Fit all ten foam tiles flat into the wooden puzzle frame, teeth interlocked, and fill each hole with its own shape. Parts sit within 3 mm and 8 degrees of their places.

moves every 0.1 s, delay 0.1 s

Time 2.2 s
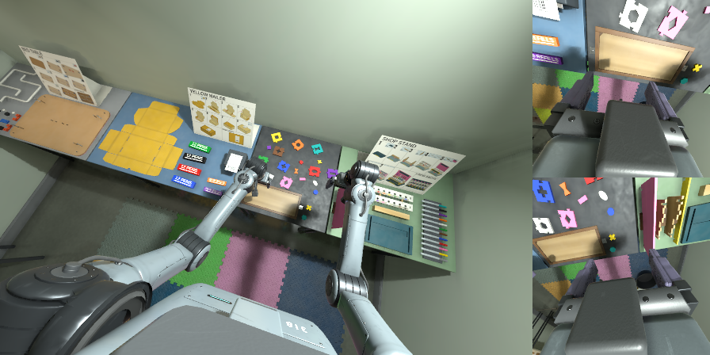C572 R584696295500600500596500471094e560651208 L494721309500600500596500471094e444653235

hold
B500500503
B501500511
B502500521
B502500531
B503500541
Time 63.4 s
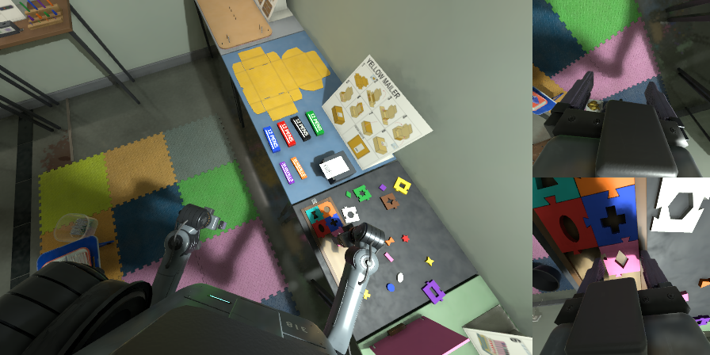C572 R584705247500600500592500540067e541650167 L444699261500600500596500471094e423636174

R505488508500490500500e505503507
R508493514500483500500
R511498518500476500500
R514499523501470500500
R515500526500466500500
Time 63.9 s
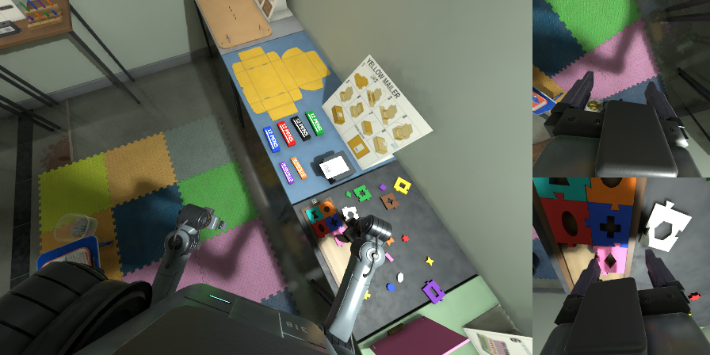C572 R588702254500600500575500566082e543651174 L445699261500600500596500471094e423636174

R516500527500465500500
R516500526500465500500
R513500522500464500500
R511501518500465500500
R507503513501471500500
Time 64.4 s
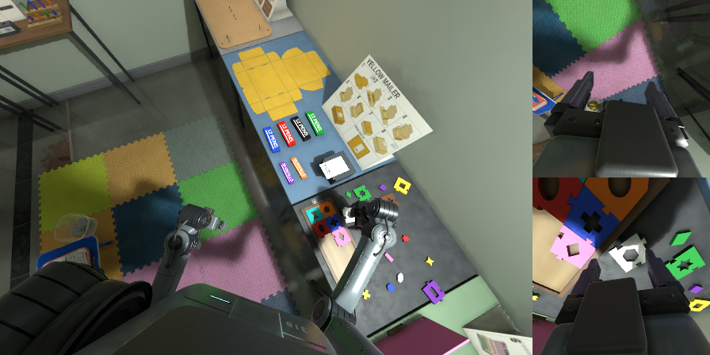C572 R596702268500600500516501599082e549653191 L445699261500600500596500471094e423636174

R505504508501477500500
R503505504500484500500
R502504502500489499500
R500503501
hold
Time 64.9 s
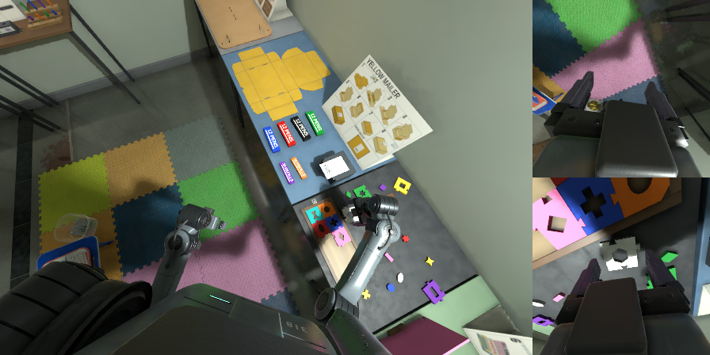C572 R598704271501600500481500598082e551652196 L445699261500600500596500471094e423636174

hold
hold
R501506501
R501511501500500501500
R500510500
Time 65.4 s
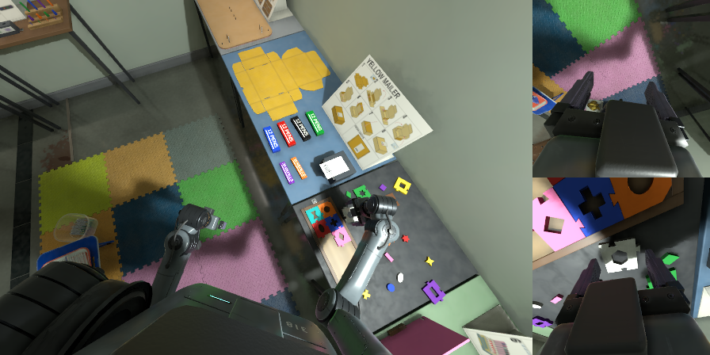C572 R598706271500600500481500598082e552653195 L444699261500600500596500471094e423636174

R500508500
hold
R500501500
R500500500500500500480
R500500500
hold
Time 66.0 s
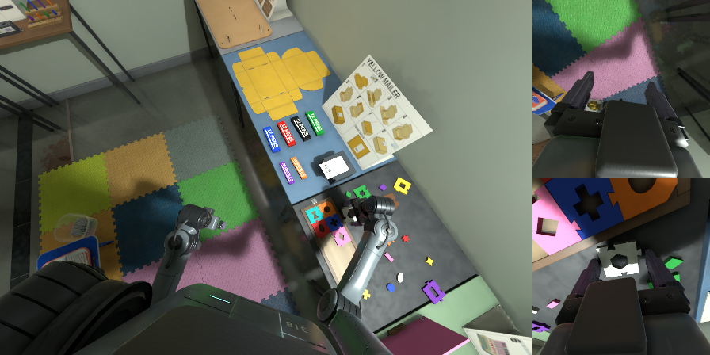C572 R598709271500600500481500598082e553653195 L444699261500600500596500471094e423636174

hold
hold
hold
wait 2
R500492500500500500490
R499484500
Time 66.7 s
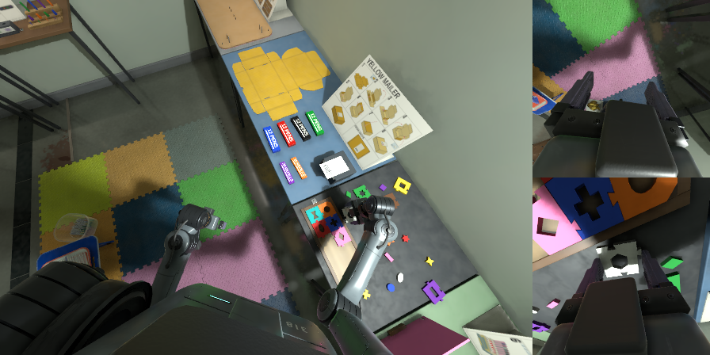C572 R598709271500600500481500598069e553653195 L445699261500600500596500471094e423636174

R496483496500504500500
R491487491500510500500
R484494483500518500500
R478498476500524500500
R473500470500530500500
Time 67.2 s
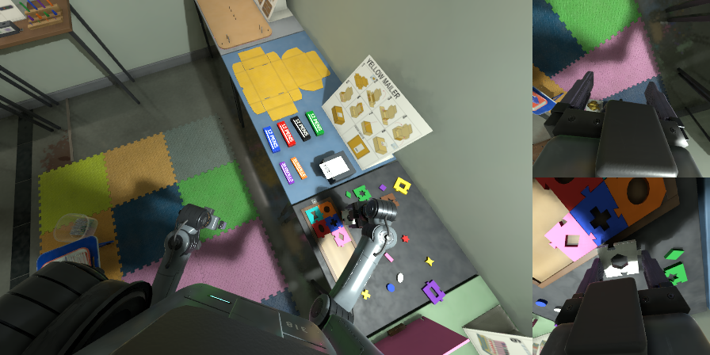C572 R593702266500600500502500600069e547653192 L445699262500600500596500471094e423636174

R470501467499534500500
R468501466499535500500
R469500467500535500500
R474500472500535501500
R479501478500534501500
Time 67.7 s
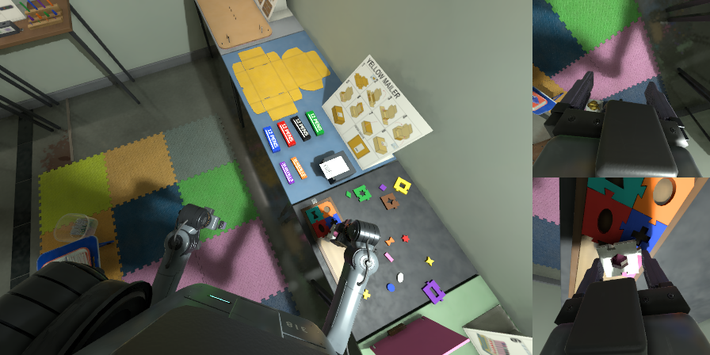C572 R576702248501600500562499578069e540650168 L444699261500600500596500471094e423636174

R486503485500530500500
R491505490500524500500
R494505494500516501500
R496504497500511501500
hold
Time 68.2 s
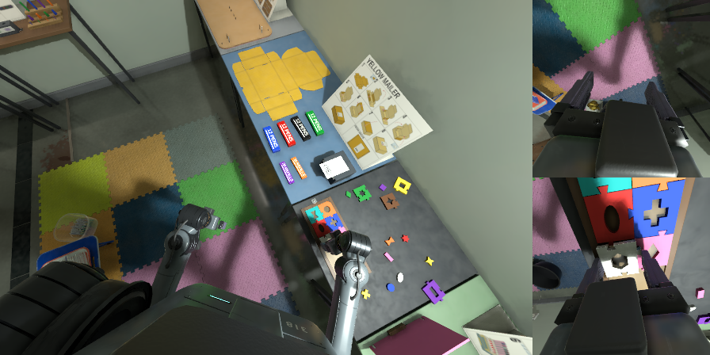C572 R570704241500600500591500542069e540646156 L445699261500600500596500471094e423636174

R500501499
hold
hold
R500500500500501500500
hold
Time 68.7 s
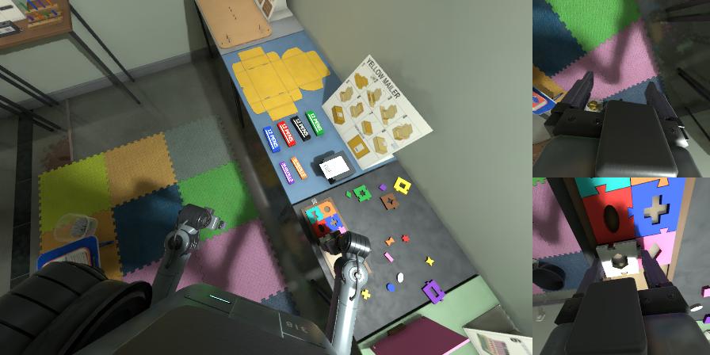C572 R570704241499600500592500540069e539646156 L444699261500600500596500471094e423636174

hold
R500501500
R500502500
R500503501
hold
R500502500
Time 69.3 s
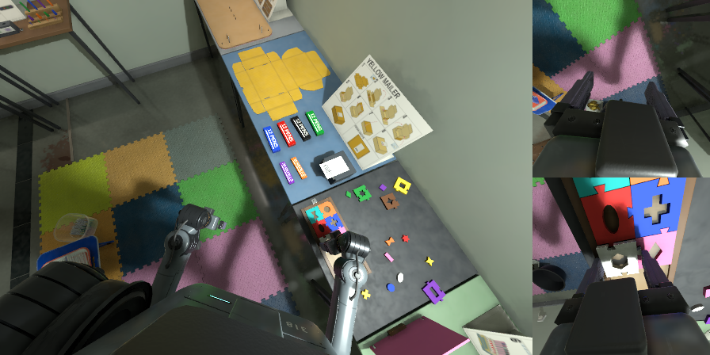C572 R570705241499600500592500539069e540646156 L444699261500600500596500471094e423636174

R500503500
hold
hold
hold
R500501500
R500503500500500500514
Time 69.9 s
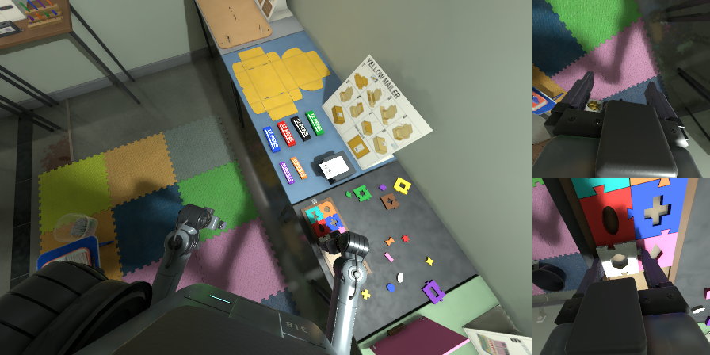C572 R570706241500600500592500539069e540646156 L445699261500600500596500471094e423636174

R500502500500500500505
hold
hold
hold
R499498499
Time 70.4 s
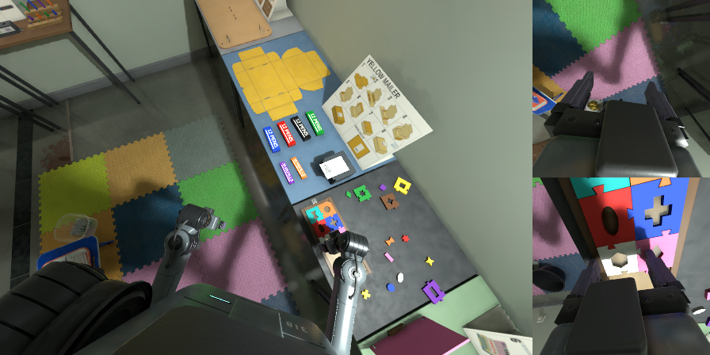C572 R570707241500600500592500539083e540646156 L445699261500600500596500471094e423636174

R499496499500500500465
R499497500
hold
hold
R500501500
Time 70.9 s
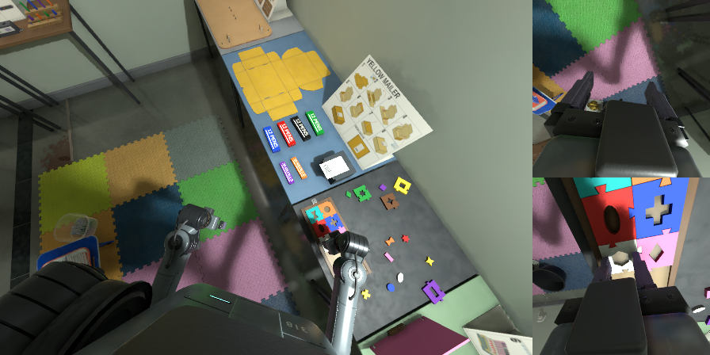C572 R570706241500600500592500539040e540646156 L445699261500600500596500471094e423636174

R500504500
R500505500
R500503500
hold
hold
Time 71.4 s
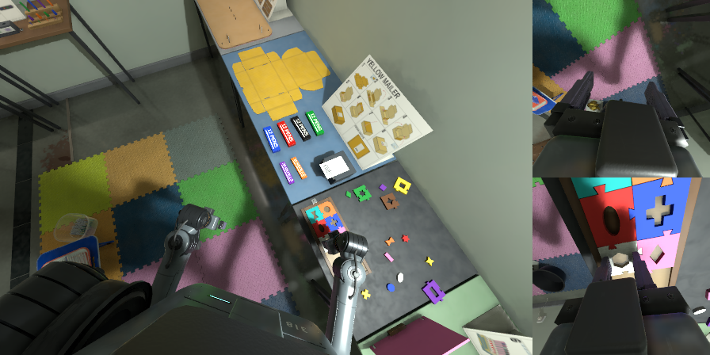C572 R570707241500600500592500539040e540646156 L445699261500600500596500471094e423636174

R500496500500500500535
R501490500
R505488505
R510489512e507506513
R516494521e510509523
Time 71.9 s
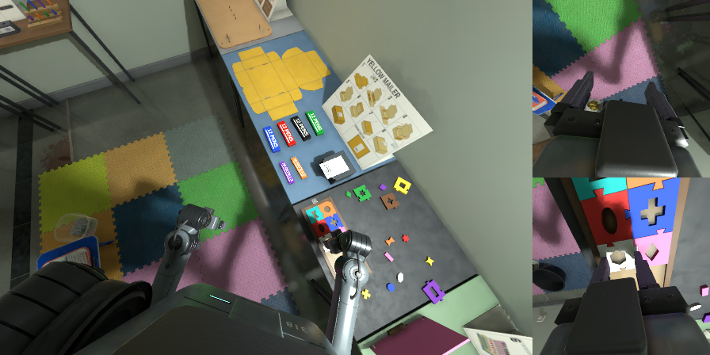C572 R571703243500600500592500539052e540646157 L444699261500600500596500471094e423636174

R523498528e510511534
R529500535e512512542
R533500540e516511547
R534499541500499499500e520507548
R535499541
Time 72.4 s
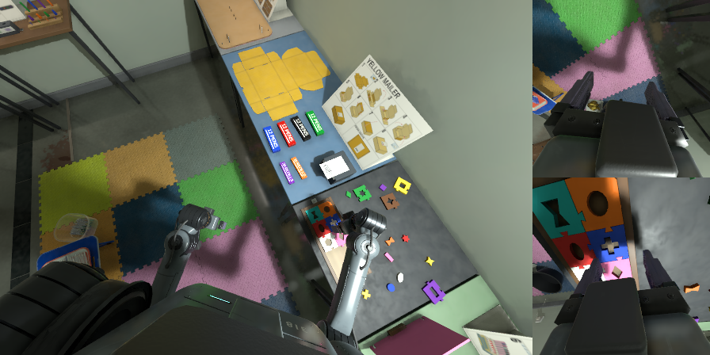C572 R586702261499600500592500539075e546652176 L444699261500600500596500471094e423636174

R535500541
R534500541500500500500
R534499541
R533499539
R528500534501499499500
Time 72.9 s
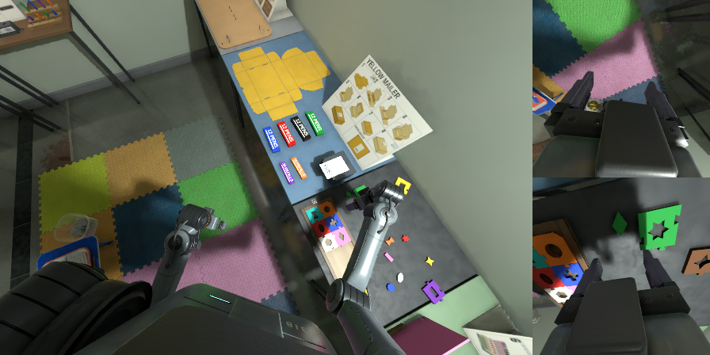C572 R605702284499600500592501540075e560651202 L444699261500600500596500471094e423636174

R522501527
R516503518
R511504512500500500500
R506505507
R503504504
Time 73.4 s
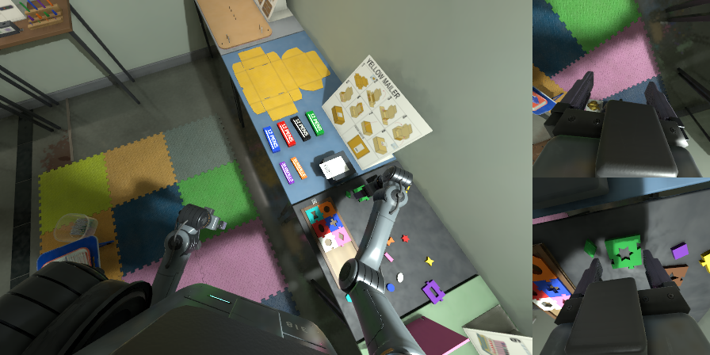C572 R615703295500600500591500541075e569646217 L445699261500600500596500471094e423636174

R501503501
hold
hold
hold
R501503500
R502506499
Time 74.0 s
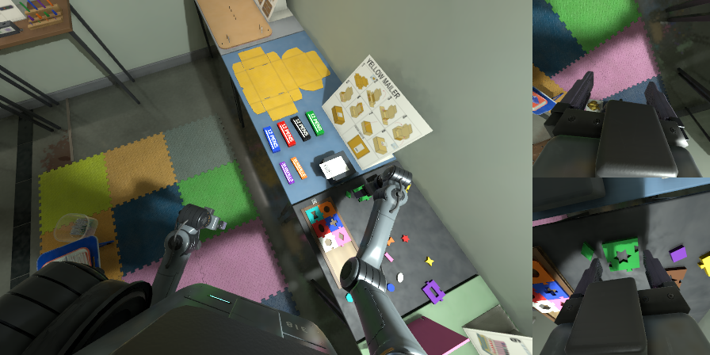C572 R615705296500600500591500541075e570645218 L444699261500600500596500471094e423636174

R502507499
R501507500
R500507500
R500506500
hold
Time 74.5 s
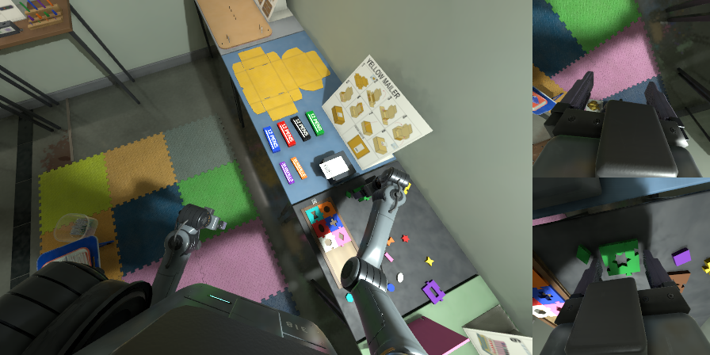C572 R616709296500600500591500540075e570645218 L445699261500600500596500471094e423636174

hold
R500500500500500500480
hold
hold
hold
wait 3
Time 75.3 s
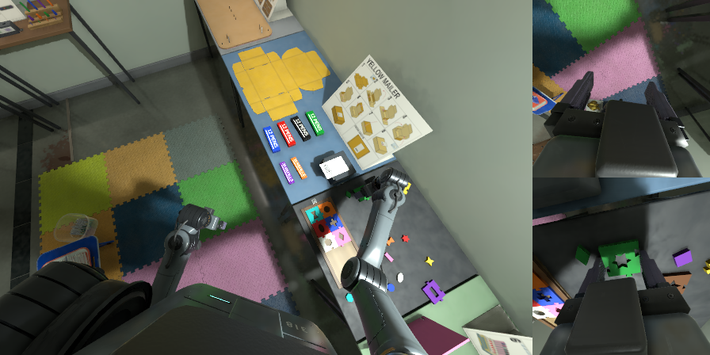C572 R616709296500600500591500540062e570645218 L445699261500600500596500471094e423636174

hold
hold
R500500500500500500490
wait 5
R500492500
R499484499
R497483495500504500500
R495487487500508500500
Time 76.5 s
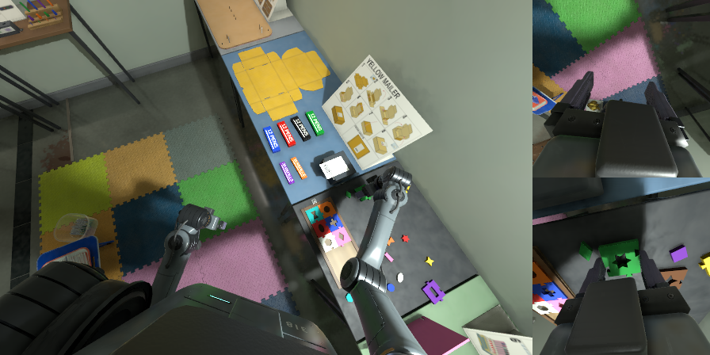C572 R616704295500600500592500540062e570645218 L445699262500600500596500471094e423636174

R490494476500514500500
R486499467500520500500
R483501459499525500500
R482501455499528500500
R481500453500530501500
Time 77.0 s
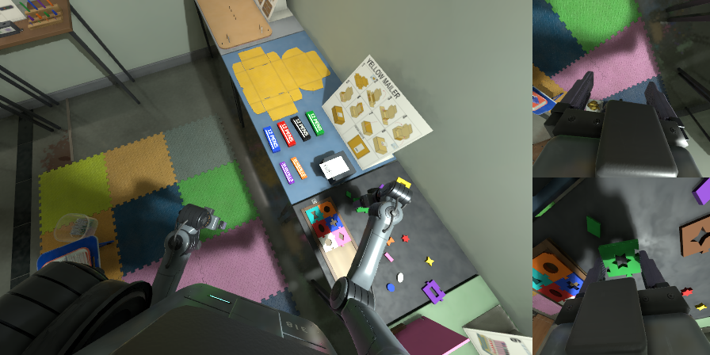C572 R609702278501600500600499504062e563651204 L444699261500600500596500471094e423636174

R480500452500530501500
R480501453499529500500
R481501453499529500500
R482500453500529500500e485495455
R481501454500529500500
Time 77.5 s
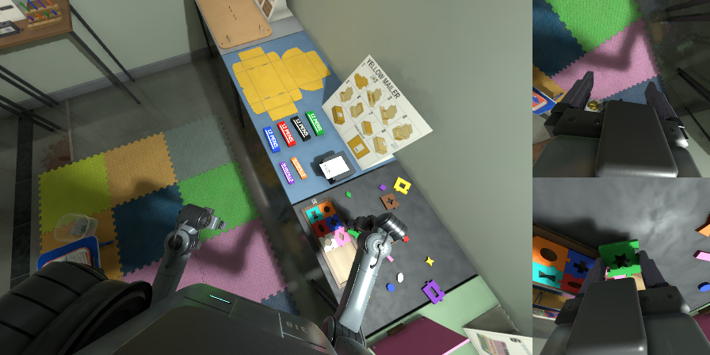C572 R598702252500600500586500449062e552652178 L445699261500600500596500471094e423636174

R483501461499529501500
R487501469499528501500
R492503479500524500500
R494505486500520500500
R496505492500514500500
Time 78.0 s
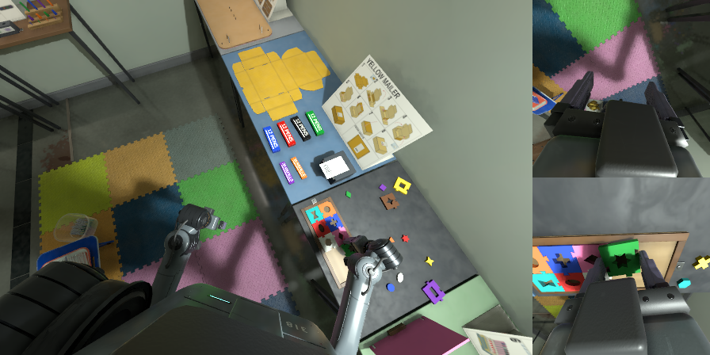C572 R590703234500600500546500411062e543648160 L444699261500600500596500471094e423636174

R498504495499509500500
hold
R501501500500501500500
hold
hold
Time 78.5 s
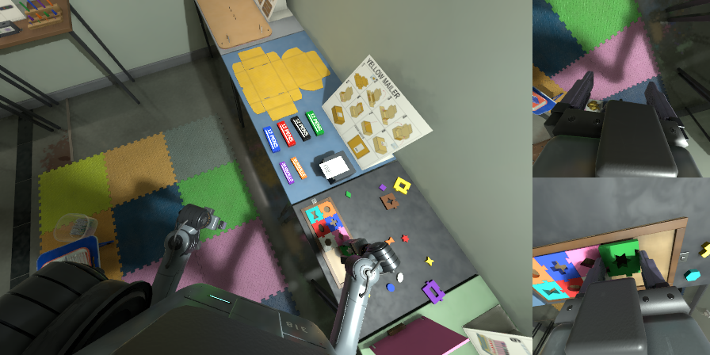C572 R590704232500600500539500408062e543647159 L445699261500600500596500471094e423636174

hold
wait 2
R500501500
R500502499
R499502500
R499502500
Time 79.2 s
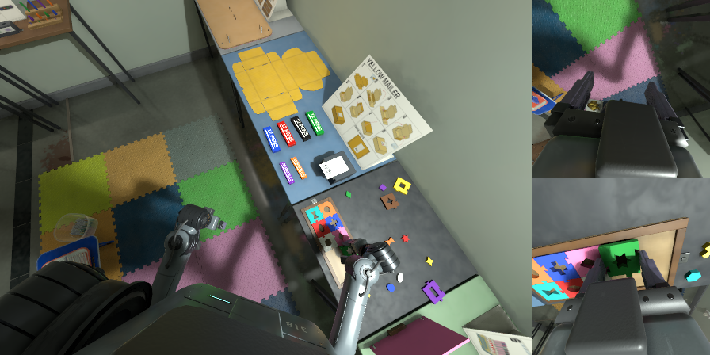C572 R590705232500600500539500408062e542647159 L444699261500600500596500471094e423636174

R500502500
R500503500
R500502500
hold
hold
R500502500
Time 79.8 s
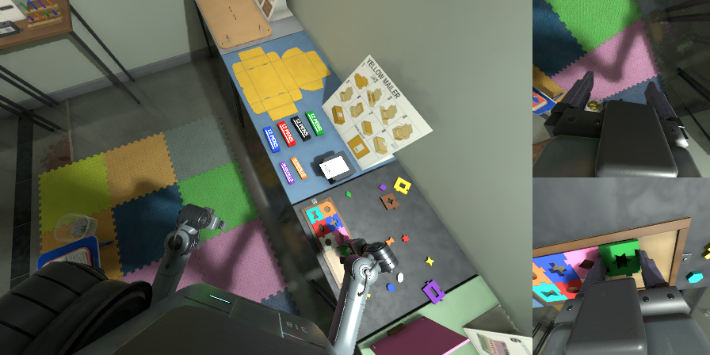C572 R590706232500600500539500408062e541648160 L445699261500600500596500471094e423636174

R500503500500500500514
R500502500500500500505
hold
hold
hold
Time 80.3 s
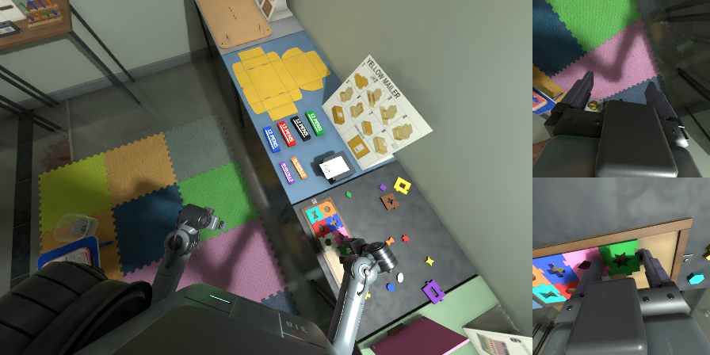C572 R590707232500600500539500408067e541648160 L445699261500600500596500471094e423636174

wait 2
R500498500
R500496500500500500473
R500497500
R500498500
R500500500
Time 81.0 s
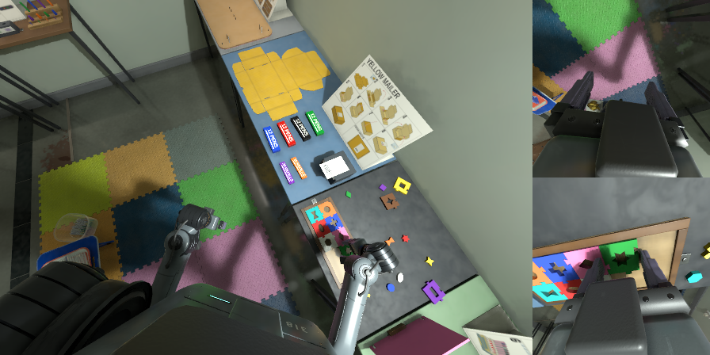C572 R590706232500600500539500408067e542647160 L445699261500600500596500471094e423636174

R500502500
R500504501
R500505501
R500503500
hold
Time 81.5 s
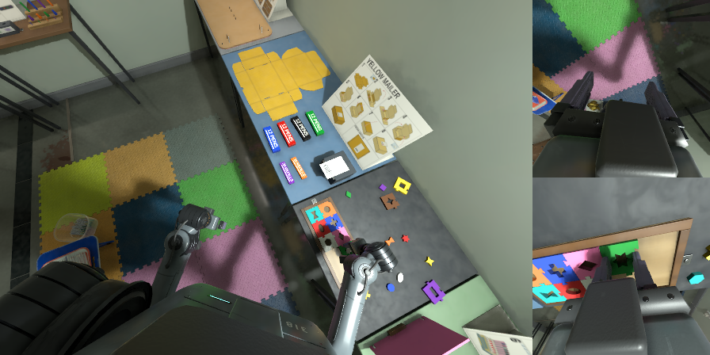C572 R590707233500600500539500408040e541648160 L445699261500600500596500471094e423636174

hold
R500495499500500500540
R501490499500500500540
R506488497500499500540
R513490494500499500540
R522494490500499500540
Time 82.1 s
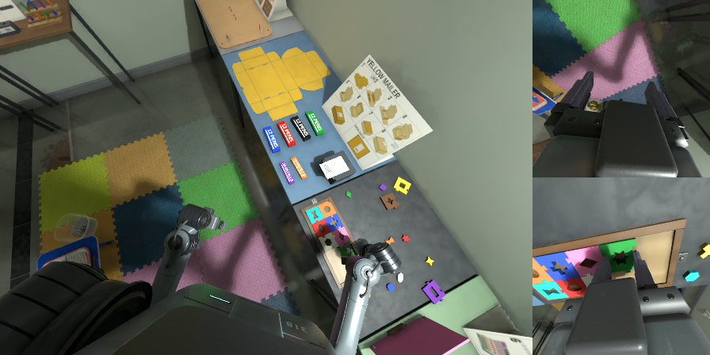C572 R591703232500600500539500408048e543647159 L445699261500600500596500471094e423636174

R531498486500498500526
R538500482500498500500
R543500479500498500500
R545500478500498500500
R546500478500498500500
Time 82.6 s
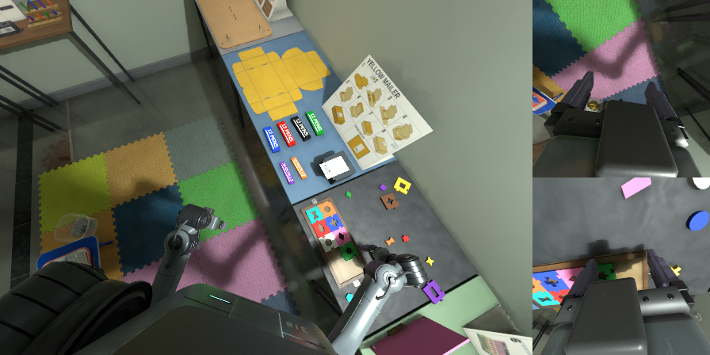C572 R609702223500600500542500409089e541650168 L444699261500600500596500471094e423636174

R546500478499497499500
R547500478499497499500
R547500478
R546499479500498499500
R545499479500497499500
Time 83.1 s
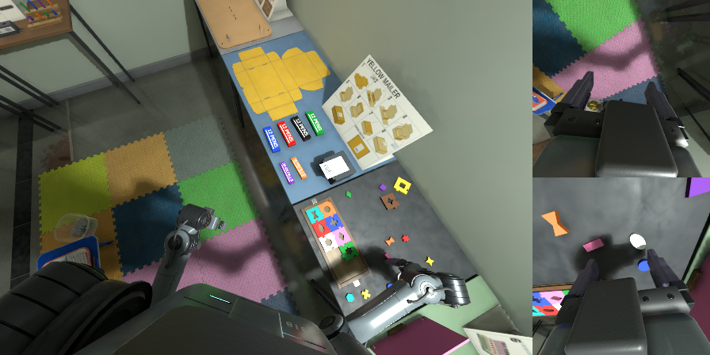C572 R635702211499600500546501411089e552653180 L445699261500600500596500471094e423636174

R545500478
R546500478499498500500
R545499479499497499500
R538499482500498499500
R529501486500498500500
